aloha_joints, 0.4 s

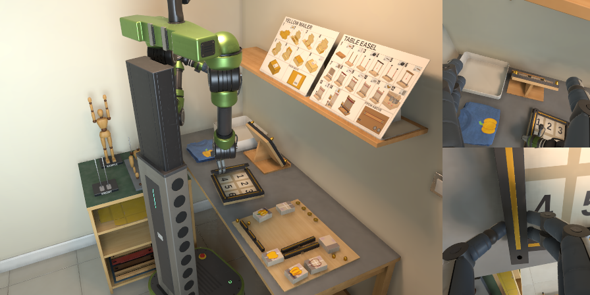R joints -55 7 66 8 -35 162, 346 157 59, 4 -6 -100, -40 -92 4, 20, tips 0 -18 144, 12 19 146, -12 18 146. L joints 44 8 140 86 -112 83, 474 324 580, 81 -18 -55, -14 -98 11, 126, tips 0 75 145, 12 -74 147, -12 -74 147. Torso joints 810. Base. Camera -790 -1274 1268, 54 67 -50, 77 -64 -3
[0.766, 0.145, 2.436, 1.507, -1.957, 1.454, 1.00, 0.000, 0.075, 0.145, 0.012, -0.074, 0.147, -0.012, -0.074, 0.147, -0.960, 0.119, 1.145, 0.134, -0.609, 2.834, 0.16, 0.000, -0.018, 0.144, 0.012, 0.019, 0.146, -0.012, 0.018, 0.146, 0.810, 0.000, 0.000, 0.000]

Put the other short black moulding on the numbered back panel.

[0.766, 0.146, 2.435, 1.507, -1.958, 1.453, 1.00, 0.000, 0.075, 0.145, 0.012, -0.074, 0.147, -0.012, -0.074, 0.147, -0.955, 0.143, 1.071, 0.151, -0.562, 2.812, 0.04, 0.000, 0.003, 0.135, 0.012, -0.002, 0.137, -0.012, -0.002, 0.137, 0.810, 0.000, 0.000, 0.000]
